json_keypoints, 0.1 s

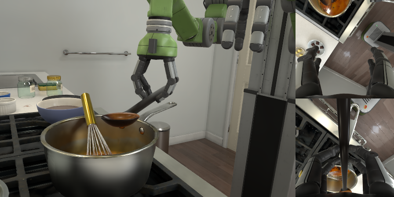R 573 90 149, 3 2 -100, -67 75 0, 17, tips 18 -17 146, 18 16 146, -18 15 146, -18 -18 146. L 551 320 284, 4 -1 -100, -83 -55 -3, 126, tips 18 74 147, 18 -74 147, -18 -74 147, -18 74 147. Camera 896 589 278, -51 -83 -23, -86 51 5
{"right": {"points": [569.7, 87.2, 269.3, 585.1, 76.1, 149.4, 560.7, 103.5, 149.3], "thumb": [18.5, -17.1, 145.9], "index": [18.4, 15.6, 146.1], "middle": [-18.4, 15.4, 146.0], "ring": [-18.4, -18.3, 146.0]}, "left": {"points": [546.1, 321.5, 403.5, 490.1, 280.0, 281.6, 611.9, 360.6, 285.6], "thumb": [18.4, 74.0, 146.6], "index": [18.4, -74.1, 146.5], "middle": [-18.4, -74.1, 146.5], "ring": [-18.4, 74.1, 146.5]}}

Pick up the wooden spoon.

{"right": {"points": [576.1, 67.2, 287.4, 586.7, 61.7, 167.5, 571.5, 77.7, 167.4], "thumb": [18.4, -0.5, 138.5], "index": [18.4, -8.3, 134.8], "middle": [-18.4, -7.5, 135.0], "ring": [-18.4, 6.5, 134.7]}, "left": {"points": [545.9, 321.3, 403.6, 490.0, 279.8, 281.5, 611.8, 360.4, 285.8]}}
